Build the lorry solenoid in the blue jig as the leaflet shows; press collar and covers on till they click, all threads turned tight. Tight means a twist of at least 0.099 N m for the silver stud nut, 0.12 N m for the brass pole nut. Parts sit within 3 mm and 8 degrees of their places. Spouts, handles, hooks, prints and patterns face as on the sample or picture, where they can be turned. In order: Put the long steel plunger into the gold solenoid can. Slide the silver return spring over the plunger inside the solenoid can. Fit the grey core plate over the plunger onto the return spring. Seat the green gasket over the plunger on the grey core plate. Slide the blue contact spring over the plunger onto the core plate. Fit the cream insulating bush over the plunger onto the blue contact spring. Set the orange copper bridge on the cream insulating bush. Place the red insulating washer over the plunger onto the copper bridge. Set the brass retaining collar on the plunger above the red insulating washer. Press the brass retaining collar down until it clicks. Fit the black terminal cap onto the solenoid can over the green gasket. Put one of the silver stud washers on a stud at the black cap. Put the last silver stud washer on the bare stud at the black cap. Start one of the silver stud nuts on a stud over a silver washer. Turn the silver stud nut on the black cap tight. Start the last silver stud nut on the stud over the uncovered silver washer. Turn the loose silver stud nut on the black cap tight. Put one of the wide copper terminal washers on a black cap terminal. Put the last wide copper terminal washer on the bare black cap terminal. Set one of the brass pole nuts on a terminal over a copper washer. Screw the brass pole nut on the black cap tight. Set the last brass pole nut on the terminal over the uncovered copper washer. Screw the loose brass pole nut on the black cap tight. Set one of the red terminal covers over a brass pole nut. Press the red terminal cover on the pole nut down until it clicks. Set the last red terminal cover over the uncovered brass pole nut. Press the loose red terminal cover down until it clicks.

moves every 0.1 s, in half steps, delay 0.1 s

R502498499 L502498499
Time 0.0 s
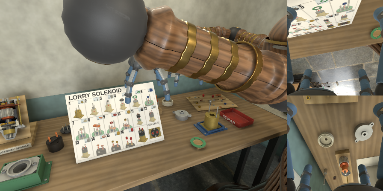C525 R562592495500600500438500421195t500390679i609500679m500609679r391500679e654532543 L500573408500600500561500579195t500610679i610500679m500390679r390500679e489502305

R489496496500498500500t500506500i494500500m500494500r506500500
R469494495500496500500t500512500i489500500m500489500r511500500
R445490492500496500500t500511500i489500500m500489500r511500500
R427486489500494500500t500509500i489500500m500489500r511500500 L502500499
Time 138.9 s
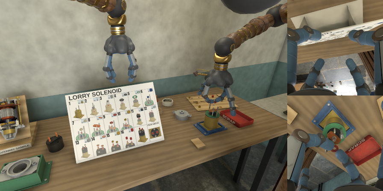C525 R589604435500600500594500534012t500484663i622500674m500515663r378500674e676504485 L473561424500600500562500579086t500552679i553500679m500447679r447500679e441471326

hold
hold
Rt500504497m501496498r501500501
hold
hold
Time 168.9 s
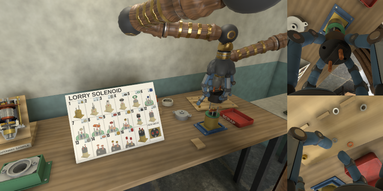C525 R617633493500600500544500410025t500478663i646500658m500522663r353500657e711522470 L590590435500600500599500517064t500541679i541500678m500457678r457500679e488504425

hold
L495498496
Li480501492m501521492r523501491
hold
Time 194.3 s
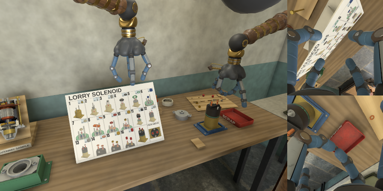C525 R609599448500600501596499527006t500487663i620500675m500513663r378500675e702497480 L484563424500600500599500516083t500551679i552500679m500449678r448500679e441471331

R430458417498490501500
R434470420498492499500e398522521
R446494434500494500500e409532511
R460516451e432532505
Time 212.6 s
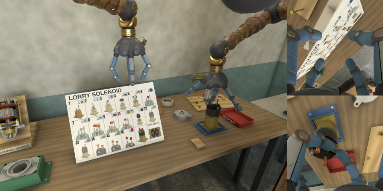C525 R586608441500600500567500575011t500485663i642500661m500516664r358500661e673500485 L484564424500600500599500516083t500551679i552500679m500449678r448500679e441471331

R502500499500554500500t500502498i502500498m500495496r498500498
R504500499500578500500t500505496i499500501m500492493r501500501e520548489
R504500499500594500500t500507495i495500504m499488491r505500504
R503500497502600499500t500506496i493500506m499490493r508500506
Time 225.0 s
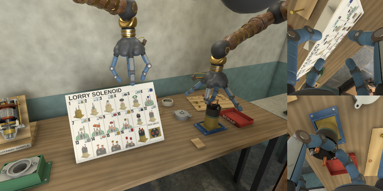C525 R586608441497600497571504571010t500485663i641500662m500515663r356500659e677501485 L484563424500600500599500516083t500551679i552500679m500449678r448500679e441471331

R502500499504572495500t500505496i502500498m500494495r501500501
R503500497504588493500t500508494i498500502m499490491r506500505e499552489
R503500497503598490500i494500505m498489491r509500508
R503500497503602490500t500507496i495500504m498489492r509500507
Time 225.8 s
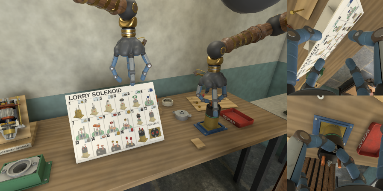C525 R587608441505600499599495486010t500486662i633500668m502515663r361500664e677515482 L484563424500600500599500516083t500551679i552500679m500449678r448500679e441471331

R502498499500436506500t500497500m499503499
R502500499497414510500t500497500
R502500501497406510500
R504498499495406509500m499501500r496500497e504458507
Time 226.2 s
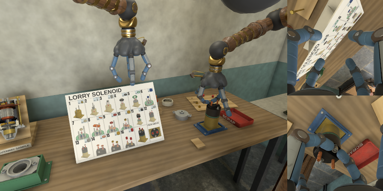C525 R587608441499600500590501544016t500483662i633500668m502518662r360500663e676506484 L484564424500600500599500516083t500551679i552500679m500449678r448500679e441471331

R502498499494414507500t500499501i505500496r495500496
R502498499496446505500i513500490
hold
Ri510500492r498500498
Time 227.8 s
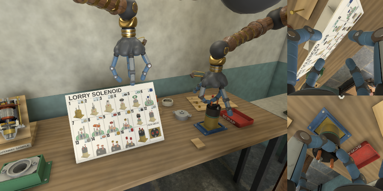C525 R587608441502600500599498516007t500488661i635500666m502514662r366500668e677510483 L484563424500600500599500516083t500551679i552500679m500449678r448500679e441471331

R502500499502576492500t500502498i498500501m498495497r501500501
Rt500499500i504500497m500500499r496500497
R502500499501490502500m500501500
R502500499501462504500t500498500m500502500r497500497
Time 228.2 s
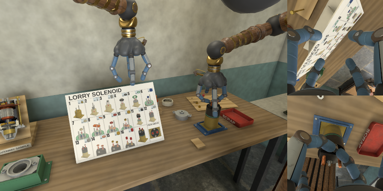C525 R587608441504600500599496486008t500487661i636500666m503515661r367500668e677514482 L484564424500600500599500516083t500551679i552500679m500449678r448500679e441471331

R502500499498436506500t500497500m500503500r497500498
R502500499498414508500i501500499r498500498e502462509
R502498499497404510500m500502500r498500498
R502498499495404509500t500498501i504500497m499501501r492500493
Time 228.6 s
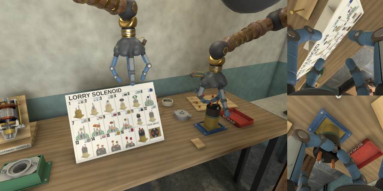C525 R587608441499600499590501544014t500484661i637500665m502518661r369500670e677506484 L484564424500600500599500516083t500551679i552500679m500449678r448500679e441471331

R502498499496414507500t500501501i509500493m498499501r485500488
R502500499496448505500t500503501m498497501
Rt500504501m498496501
R502498499498504501500t500504500m499495500
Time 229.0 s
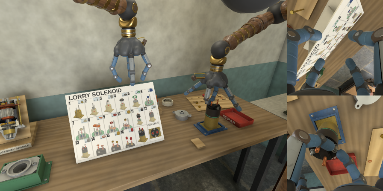C525 R586608441497600496564505577010t500486663i645500658m500516663r357500660e677500485 L484564424500600500599500516083t500551679i552500679m500449678r448500679e441471331

R502498499500512500500t500500499m500499499
R504500499502526499500t500503497i499500501m500495495r500500499
R502500499503544497500t500506495i495500505m500491492r504500503
R502500499504566495500t500508494i491500507m499489492r508500507
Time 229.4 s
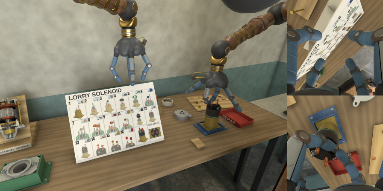C525 R587608441497600497578504562008t500487662i645500659m501515662r359500662e677503484 L484563424500600500599500516083t500551679i552500679m500449678r448500679e441471331

R502500499505584491500i492500507r508500506e496546493
R502498499503594488500i492500506r506500504
R502498499503600488500t500506496i492500506m500490493r505500504
R502500499502578492500t500503498i497500502m500495497r500500501
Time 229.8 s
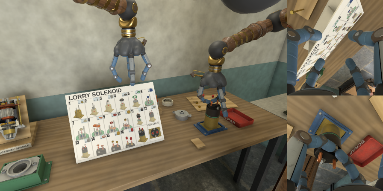C525 R587608441504600499600496498007t500488662i634500667m500514662r368500669e677513483 L484563424500600500599500516083t500551679i552500679m500449678r448500679e441471331

R502500499501536496500t500499500i504500497m500499500r497500498
R501500496500494500500m500501500
R501500498501462504500t500498500m500502500
R502500499500438508500t500498500m500503500
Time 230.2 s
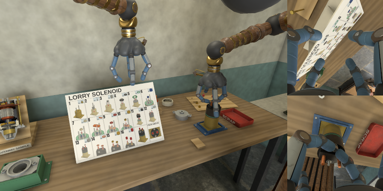C525 R587608441505600500600495494009t500486662i637500665m500515662r368500669e676513482 L484563424500600500599500516083t500551679i552500679m500449678r448500679e441471331

R502500499499420510500t500497500r497500498e504464507
R502500499497410510500t500498500m500502500
R502498499495408509500
R502498499493412508500t500500501i508500493m500500501r492500493
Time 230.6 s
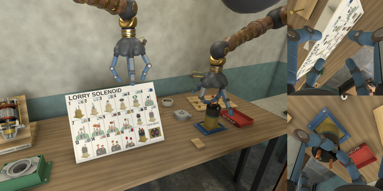C525 R586608441498600499583502556015t500484662i638500664m500518662r365500667e677504484 L484564424500600500599500516083t500551679i552500679m500449678r448500679e441471331

R502498499494440507500t500504501m500496501r489500490
R504498501497476503500
R504500499499498502500t500505500m500495500
R502500499500508500500t500501499m500499499e507514498
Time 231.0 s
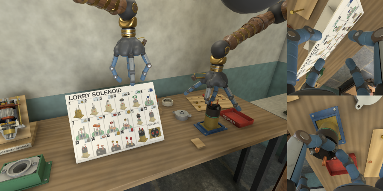C525 R586608441496600495565506576009t500486664i646500658m500515664r360500663e677500485 L484563424500600500599500516083t500551679i552500679m500449678r448500679e441471331

R502500499501522498500t500503497i498500502m500495496r495500496
R502500499503540497500t500506495i492500506m500490492r499500500
R502500499506560495500t500508494m500488491r504500503
R502500499505580491500i492500506r508500506
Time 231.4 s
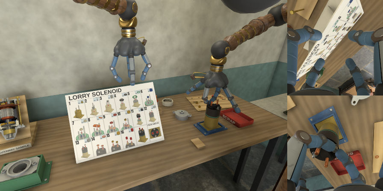C525 R586608441497600498584503554007t500488662i639500663m500514662r360500663e678505484 L484563424500600500599500516083t500551679i552500679m500449678r448500679e441471331

R502500499505592489500i492500506r508500506
R502500499503598488500i492500505r508500506
R502498499501588490500t500504497i496500502m500492495r504500502
R502498499500550494500t500501500i503500498m500498499r498500498
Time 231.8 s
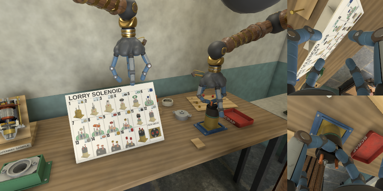C525 R587608441505600499599495488007t500488662i631500668m500514663r369500669e677514482 L484564424500600500599500516083t500551679i552500679m500449678r448500679e441471331

R501500498501506498500t500499500i507500496m500501500r494500496
R501500496501470502500t500498500m500502500
R503500497500446506500t500497499m500502499
R502500499499424510500t500497500m500502500e508470507
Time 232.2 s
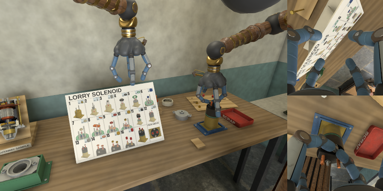C525 R587608441504600500600496503011t500486662i638500664m501517663r363500665e676512483 L484563424500600500599500516083t500551679i552500679m500449678r448500679e441471331

R502500501499410512500m499502500
R502498499495408511500m500502500
R504498499493410510500
R502498501493430508500t500504501i508500493m500495500r491500492
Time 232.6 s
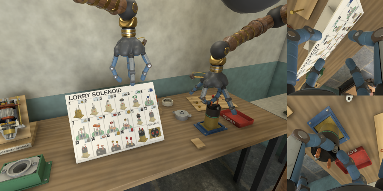C525 R586608441497600497575504566016t500484662i638500664m500519663r363500665e677502485 L484563424500600500599500516083t500551679i552500679m500449678r448500679e441471331

R502498501496466505500m500495500
R502498499498494501500t500505500
R504500499500506500500t500499500
R504500499502516501500t500503497i499500501m500496497r497500497
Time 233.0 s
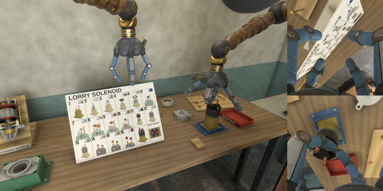C525 R586608441496600495566507575009t500486664i646500658m500515663r358500661e678500485 L484564424500600500599500516083t500551679i552500679m500449678r448500679e441471331

R502500499503534497500t500506495i495500505m500491494r501500501
R502500499504554495500t500509493i492500506m499489491r505500504
R502500499505574491500i492500506r508500506
R503500497505588489500t500507495i492500506m499489492r508500506e488546492
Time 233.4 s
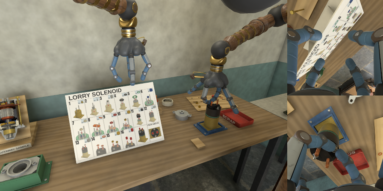C525 R586608441498600499590502544007t500488662i638500664m500514662r363500665e678506484 L484563424500600500599500516083t500551679i552500679m500449678r448500679e441471331

R503498497504596487500i492500506r508500506
R503498497502596486500t500505497i494500504m500491494
R501500496501562490500t500502499i500500499m500496498r500500499
R501500496501518496500t500499500i505500496m499500500r496500497
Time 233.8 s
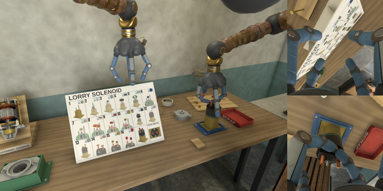C525 R587608442507600498598493483007t500488662i631500668m501515663r369500670e675514482 L484563424500600500599500516083t500551679i552500679m500449678r448500679e441471331

R501500496501480502500m499501500r495500496
R503500497500454506500t500498499m499502499r497500498e505486504
R502500499499430510500t500497499m499502499r497500498
R502500499498412514500t500497500m500503500r497500497
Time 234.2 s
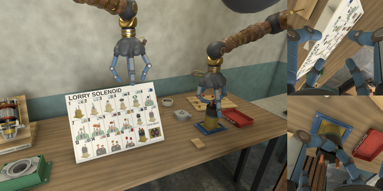C525 R587608441503600500599497514012t500485661i637500665m500517662r369500669e676511483 L484563424500600500599500516083t500551679i552500679m500449678r448500679e441471331

R502498499496408513500r496500497
R504498499493410510500m500502500r496500497
R502498501493420508500t500499500i503500498m499500500r497500498
R502498501496454507500t500499501i506500496m500499500r495500496
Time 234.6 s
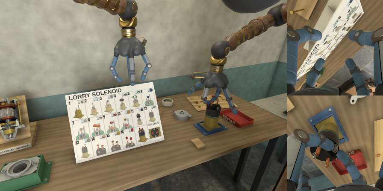C525 R586608441496600496569506572016t500483662i637500664m500519663r367500668e678501485 L484563424500600500599500516083t500551679i552500679m500449678r448500679e441471331

R502498499497486503500i507500495m500499500r495500496
Rt500499501i505500496r495500496
Ri503500497r494500495
Rt500503500i502500498m500497500r488500490
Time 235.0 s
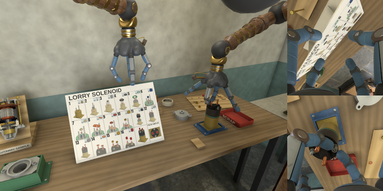C525 R586608441495600494564507576017t500482663i644500659m500518663r365500667e679500485 L484563424500600500599500516083t500551679i552500679m500449678r448500679e441471331

Rt500505500m500495500
R502500499500502500500t500505500r491500492
R502500499500504500500t500505500m500495500
R502498499500510500500t500502498m500497498
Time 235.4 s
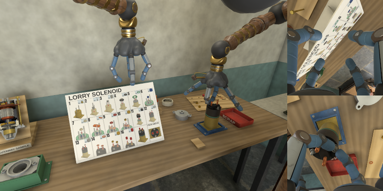C525 R586608441495600494565507575009t500486664i645500658m500515663r357500660e679501485 L484563424500600500599500516083t500551679i552500679m500449678r448500679e441471331

R502500499503528497500t500504496i495500504m500493494r501500501
R502500499506548495500t500507493i492500506m500489490r504500503
R502500499507568492500i492500506m500489491r507500506e493536496
R502500499505584489500t500507495i492500506m500488491r509500507
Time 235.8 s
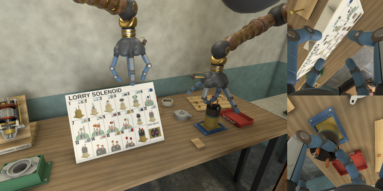C525 R587608441498600498587503549007t500487662i639500663m500514662r361500664e678505484 L484564424500600500599500516083t500551679i552500679m500449678r448500679e441471331

R503498497504594487500i492500506r508500506
R501498496502600486500t500506496i493500505m500489492r507500505
R501500498501574488500t500503498i499500500m500495497r501500500
R501500498502530494500t500499500i505500496m499500500r495500497
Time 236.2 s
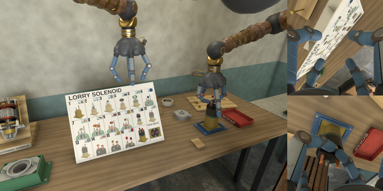C525 R587608441507600498599493484007t500488662i631500668m500514662r370500670e675514482 L484563424500600500599500516083t500551679i552500679m500449678r448500679e441471331

R501500496501490502500m500501500
R503500497500462506500t500498500m500502500e503486503
R502500499500436508500t500497500m499502499
R502500499499416512500t500497500m500502500
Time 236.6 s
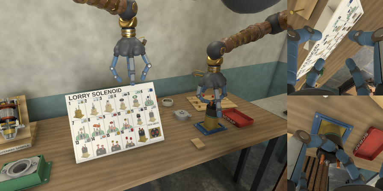C525 R587608441504600500600496509011t500486662i637500664m500516662r364500666e676511483 L484563424500600500599500516083t500551679i552500679m500449678r448500679e441471331

R502498499496408513500m500502500
R504498499494412513500e517462505
R504498501493416510500t500500501i509500493r493500494
R504500501494442507500t500504501m500496500r490500491
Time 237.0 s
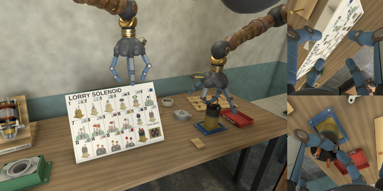C525 R587608441496600496572506569015t500483662i639500663m500518662r363500665e678502485 L484564424500600500599500516083t500551679i552500679m500449678r448500679e441471331

R502500501496478505500
R502498499498500501500t500505500i503500498m500496500
R502498499500508500500t500499500m500495500
R502500499502520499500t500503498i499500501m500497498r500500501
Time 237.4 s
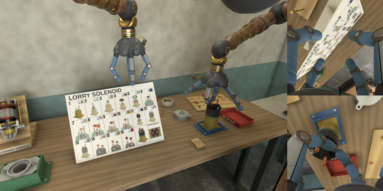C525 R586608441495600494566508575009t500486664i647500657m500515663r354500657e679501485 L484563423500600500599500516083t500551679i552500679m500449678r448500679e441471331

R502500499503538497500t500505495i494500505m500493494r503500503
R503500497504560493500t500509494i493500506m500489491r508500506
R502500499506580487500i492500506r509500507e483544493
R501500498506592485500i492500506r509500507
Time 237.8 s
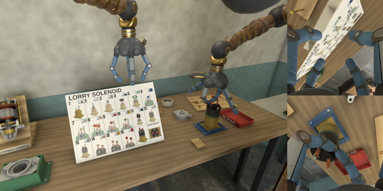C525 R587608441499600498592501540007t500488662i640500663m500514662r364500666e678507484 L484563424500600500599500516083t500551679i552500679m500449678r448500679e441471331

R501500498504598485500i492500506r505500504
R503500497502588486500t500504497i497500503m500492495r501500501
R503500497500550492500t500501500i503500498m500498499r496500497
R503500497501506498500t500499500i505500496m500501500
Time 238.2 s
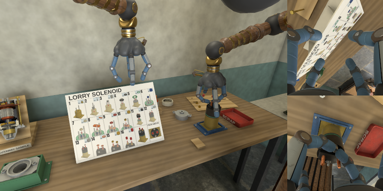C525 R587608441508600498598492482007t500488662i636500666m500515663r369500669e675515482 L484564424500600500599500516083t500551679i552500679m500449678r448500679e441471331

R503500497501470504500t500498500i505500496
R503500497502446509500t500497499i504500497m499502499
R502500499499424512500t500497500i506500495m499503500
R502500499496410513500i504500496m500503500
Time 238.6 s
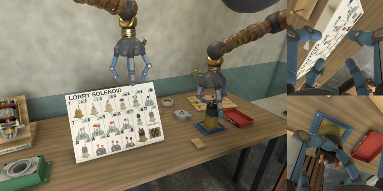C525 R587608441503600500598497519013t500485662i639500664m500517662r368500669e676510483 L484563423500600500599500516083t500551679i552500679m500449678r448500679e441471331

R502498501494410515500m500503500e524466505
R504498501492414514500i504500497m500501500
R504498501493430510500t500504500i509500492m500495500r486500488
R502498501496464505500i509500492m500495500
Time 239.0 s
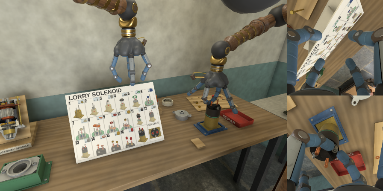C525 R586608441495600494568508573015t500484662i639500664m500519663r367500668e679502484 L484563424500600500599500516083t500551679i552500679m500449678r448500679e441471331

R502500499498492501500t500504500r487500489
R502500499499504502500t500498500m500495500
R502500499500514500500t500502499i504500496m500497498r494500495
R502500499503532497500t500505496i501500499m500492494r499500499
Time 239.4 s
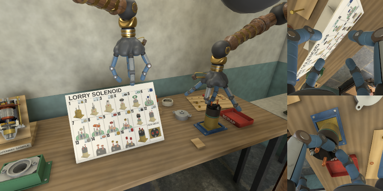C525 R586608441494600494568509573010t500485663i641500662m500514663r358500661e680502484 L484564424500600500599500516083t500551679i552500679m500449678r448500679e441471331

R503500497506552493500t500509494i496500503m500489491r504500503
R503500497507570490500i494500505r509500507
R501500496506582485500i493500505r508500506
R501500498505594483500t500507496i495500503r508500506
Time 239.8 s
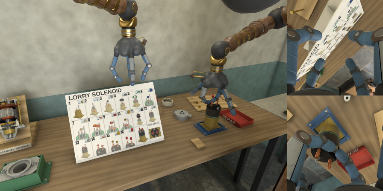C525 R586608441500600499595500532007t500488662i634500668m500515663r364500666e677508483 L484564424500600500599500516083t500551679i552500679m500449678r448500679e441471331

R501500498503600482500t500506496m500489492r507500505
R503500497501570488500t500502499i501500500m500495497r501500501
R503500497t500499500i504500498m500499500r496500497
R503500497499486502500t500498500m499501500
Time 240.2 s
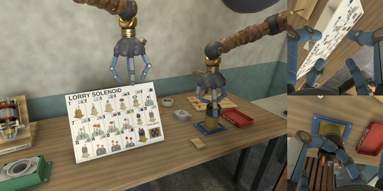C525 R587608441509600498598491482008t500487662i633500668m501515663r368500669e674514482 L484564424500600500599500516083t500551679i552500679m500449678r448500679e441471331

R503500497500458506500t500498500m499502500
R502500499501436513500t500497500m499502499e513480504
R502500499497416516500t500497500m499503499
R504498501496408515500
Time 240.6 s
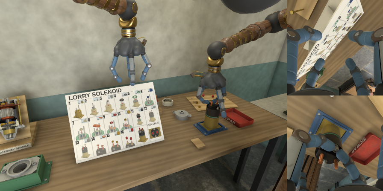C525 R586609441501600500596499528014t500484662i633500669m500518663r364500666e677509483 L484564423500600500599500516083t500551679i552500679m500449678r448500679e441472331

R504498499492412514500
R502498499490418512500t500501501i513500489m500499500r490500491
R502498501493446508500t500504501m500496500
R502498501496480505500
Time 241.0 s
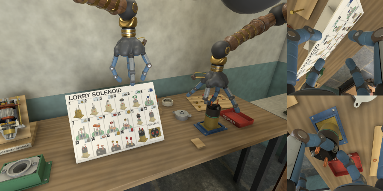C525 R586608441495600493566509575014t500484663i639500664m500518663r358500661e679501485 L484563424500600500599500516083t500551679i552500679m500449678r448500679e441471331

R502500499499500502500t500505500m500495500r496500497
R502500499500508500500t500499500m500495500
R502500499502522499500t500501499m500499499
R502500499504540495500t500504496i503500498m500494495r504500504
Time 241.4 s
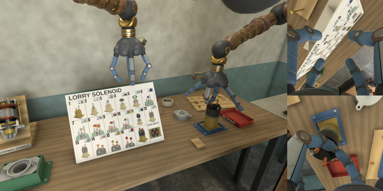C525 R586608441494600494570509571010t500485663i641500662m500515664r354500657e680502484 L484563424500600500599500516083t500551679i552500679m500449678r448500679e441471331

R503500497505562489500t500508494i498500501m500491492r507500506
R503500497508580486500t500508494i494500505m500489491r507500506e476540495
R501500498509588484500i492500506m499489492r508500506
R501500498505596483500t500507496i492500506r508500506
